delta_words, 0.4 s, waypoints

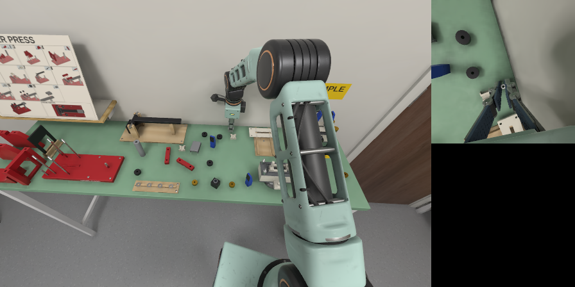R 74 627 622, 2 99 16, 11 -16 98, 10. Base. Camera 653, 0 77 64, 100 0 0

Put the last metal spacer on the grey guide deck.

R right 8 up 106 near 11 cw 1 close 10
